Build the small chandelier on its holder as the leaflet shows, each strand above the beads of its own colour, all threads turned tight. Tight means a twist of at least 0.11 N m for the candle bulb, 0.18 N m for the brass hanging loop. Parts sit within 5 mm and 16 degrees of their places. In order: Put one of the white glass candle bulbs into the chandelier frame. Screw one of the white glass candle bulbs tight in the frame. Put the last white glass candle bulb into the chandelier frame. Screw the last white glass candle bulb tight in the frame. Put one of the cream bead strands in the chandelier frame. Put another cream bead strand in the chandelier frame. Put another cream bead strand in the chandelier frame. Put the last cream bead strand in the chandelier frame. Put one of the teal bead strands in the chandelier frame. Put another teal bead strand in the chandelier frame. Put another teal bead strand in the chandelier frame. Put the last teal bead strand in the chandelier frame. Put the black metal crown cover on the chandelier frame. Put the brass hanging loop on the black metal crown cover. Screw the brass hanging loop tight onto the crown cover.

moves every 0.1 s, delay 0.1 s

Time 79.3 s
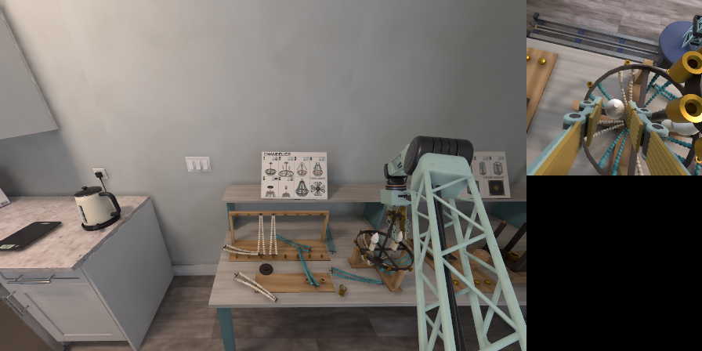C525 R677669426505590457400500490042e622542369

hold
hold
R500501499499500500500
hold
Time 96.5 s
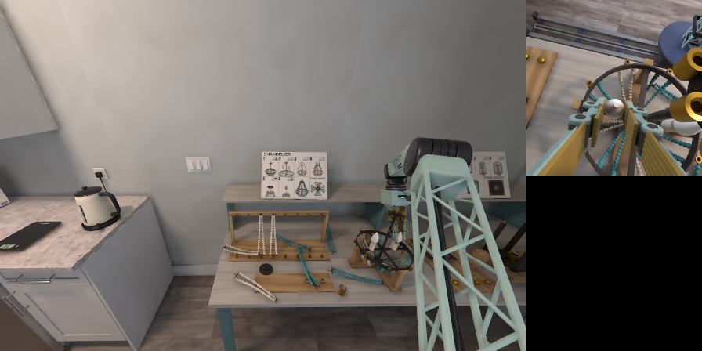C525 R677670426504590457401500490031e622543369

R500500499500518500500
R502500499500535500496
R503500499500545501500
R503500499500547500500
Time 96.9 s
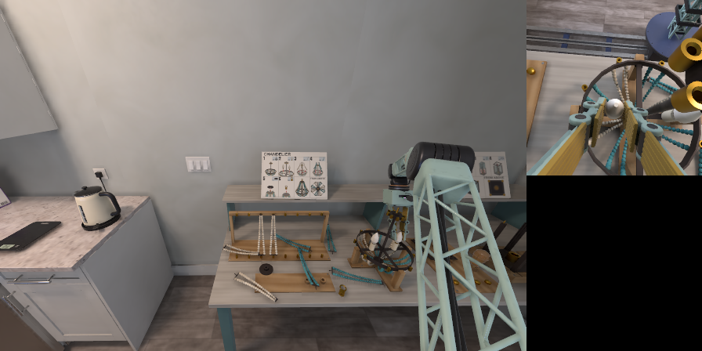C525 R678670426494590457401500514031e627548368

R503500498500546499500
R502500498500546499500
R502500497500546499500
R501500497499546499500
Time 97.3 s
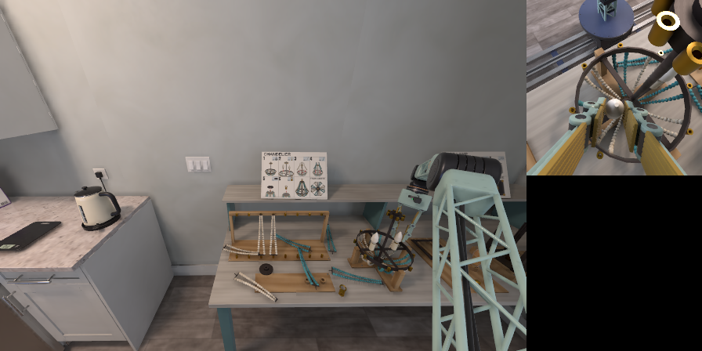C525 R679670425467590471431499572031e640552361

R501500497499546500500
R501500497498545500500
R500500497498545500500
R500500497498545500500
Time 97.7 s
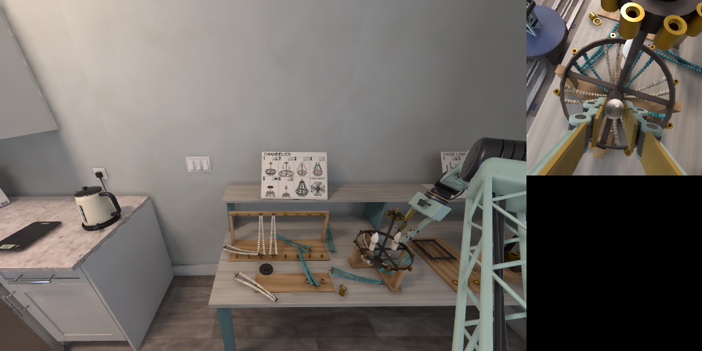C525 R679670424457590499491497600031e647537348

R499500497498545501500
R499500497498544501500
R498500498497544502500
R498500498497544502500
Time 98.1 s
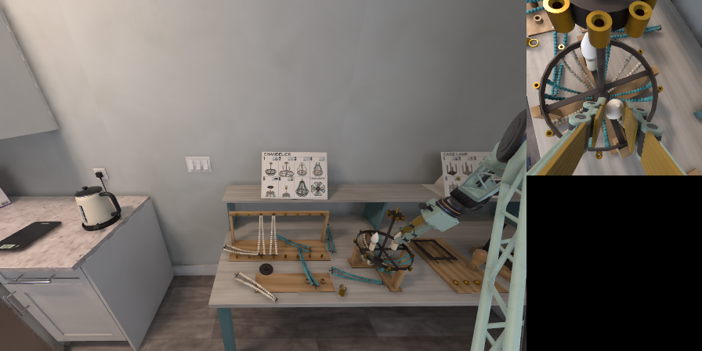C525 R679670423465590527555496583031e645519335

R497500499497544502500
R497500500496544502500
R496500500497544503500
R496500500498540503511
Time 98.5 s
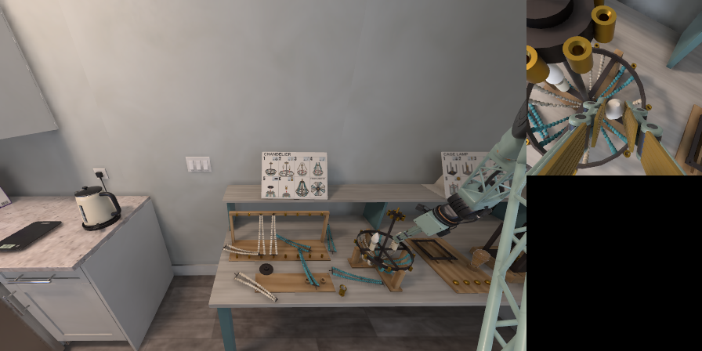C525 R678670422489589544595496531031e636504330

R497500500498525503500
hold
R500501501498500502500
R500501501499496501500
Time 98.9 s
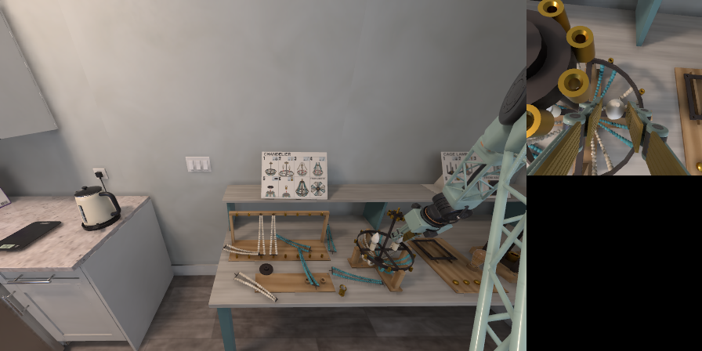C525 R677670422505590544600499492042e628499331

R500500501499481500500
R502500501500464500500
R504500501500454501500
R504500502500452502500
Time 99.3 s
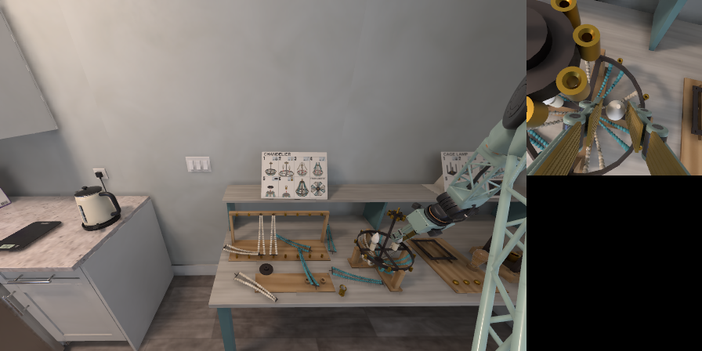C525 R678670422495590543599498516042e632502330

R503501502500453502500
R502501502500453502500
R502500503501453501500
R501501504501453501500
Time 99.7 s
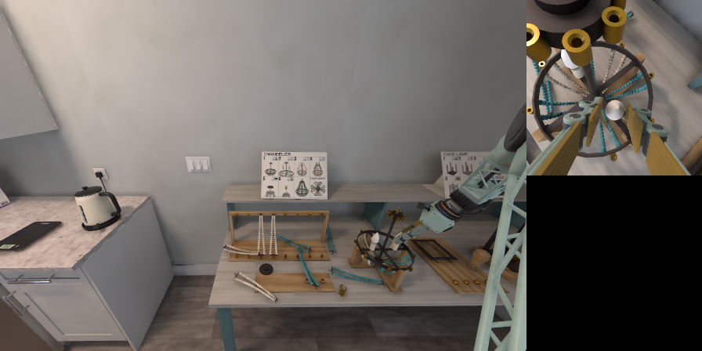C525 R679670422469591529567500574042e643516334

R500501504501453501500
R500501505500453501500
R499501505500453501500
R497501505499453501500
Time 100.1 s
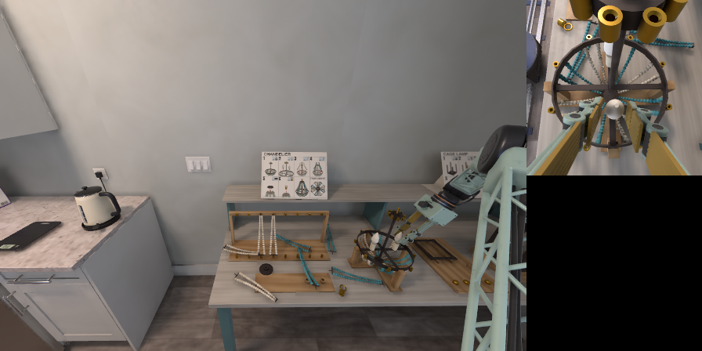C525 R680670423457590504507499600042e647533345

R497501504499453501500
R496501504499453500500
R496501504499453500500
R495500504499453500500
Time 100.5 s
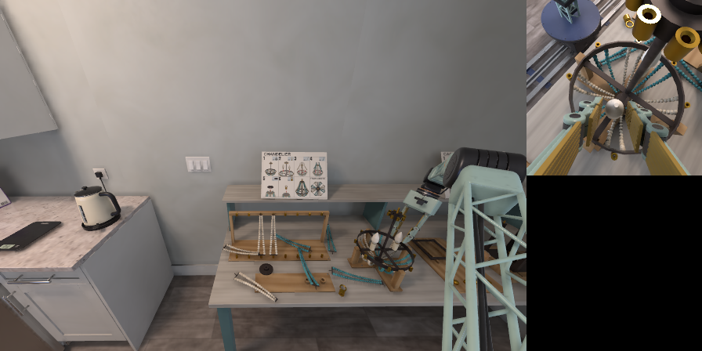C525 R680670425464590477445499583042e643549358

R495500503499452500500
R494500502499452499500
R495500502499452499500
R495499502500455499486
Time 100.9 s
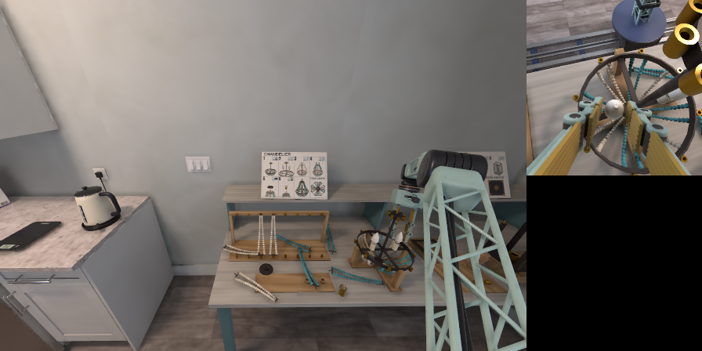C525 R678670425485590459405498532042e632551367

R496499502500471499500
R497498501500488498500
hold
R499500501500503500500
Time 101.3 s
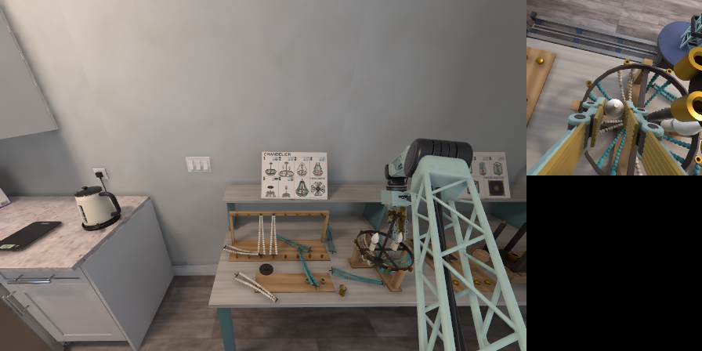C525 R677670426504590457400499490031e622544369

R500500501500518500500
R502500501500535500496
R503501500501545500500
R503501499501546500500
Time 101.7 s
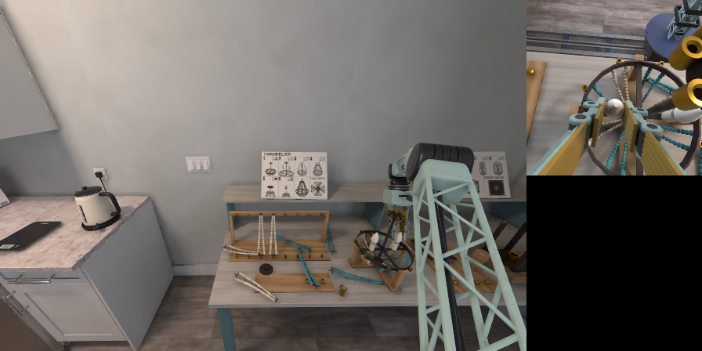C525 R678670426494590456401500514031e627549369

R503501498501546499500
R502501498500546498500
R502501497500546499500
R501501497499546499500
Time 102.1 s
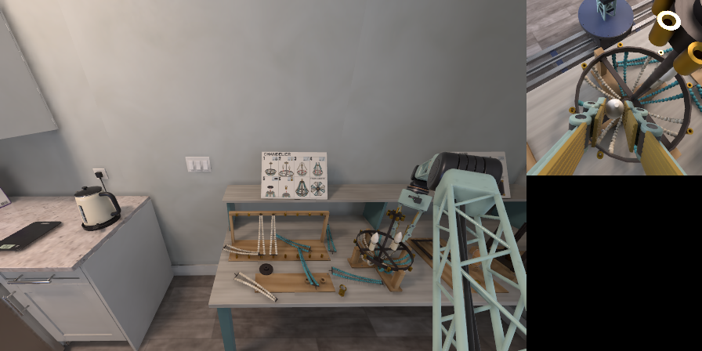C525 R679670425467590471431499573030e640552361

R501501497499546500500
R500501498498545500500
R500501497499545500500
R499501497498545500500
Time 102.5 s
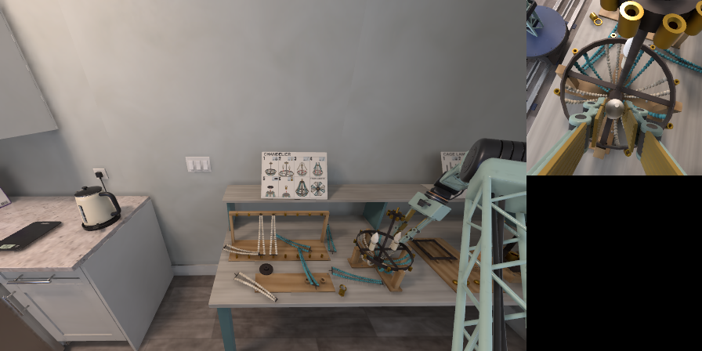C525 R679670424457590498491498600031e647538349

R499501497498545501500
R499500498497545501500
R498500498497545502500
R497500498497545502500
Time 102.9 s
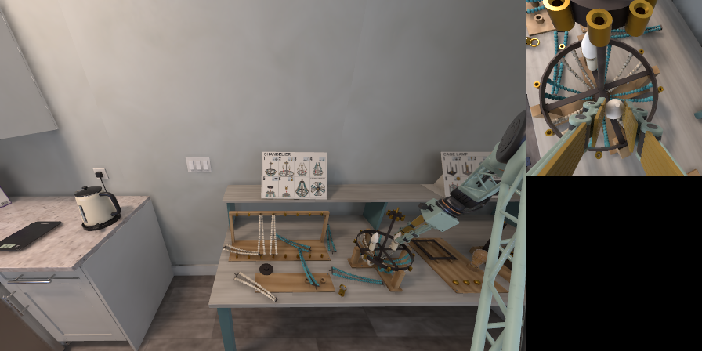C525 R679670423465590527555496584031e645519336

R497500499497544502500
R496500499497544502500
R496500500496543503500
R496500500497541503500
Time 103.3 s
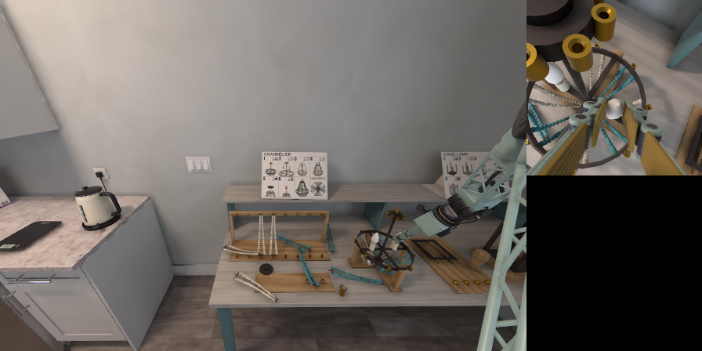C525 R678670422489589544595496532031e636505330

R497500500498526503500
hold
hold
R499500500500499501500
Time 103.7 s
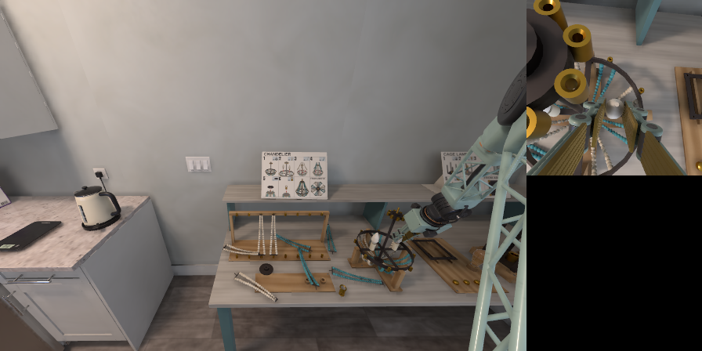C525 R677670422505590543600499492031e628500331

hold
hold
R500501500500500500511
hold
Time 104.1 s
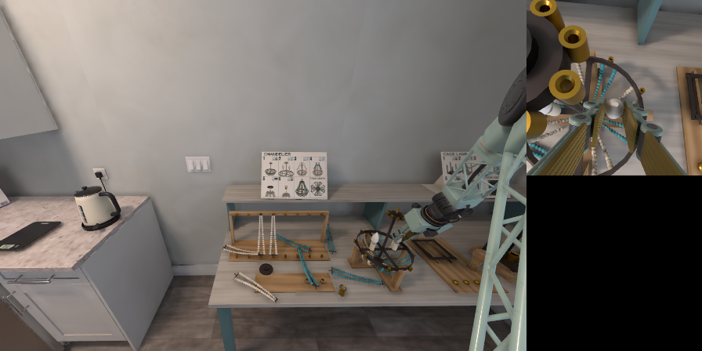C525 R677670422504590543600499492030e628500331

hold
hold
R500499500500496500500
R501500501500481500500
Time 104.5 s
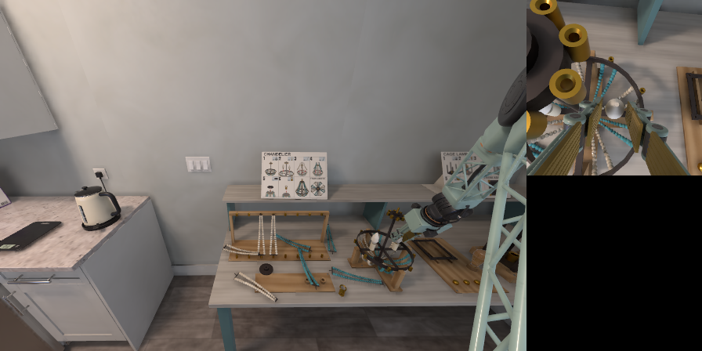C525 R677671422504590543600499492042e628500331

R502500502500465500500
R504501502500455501500
R504500501500453501500
R504500501500453501500
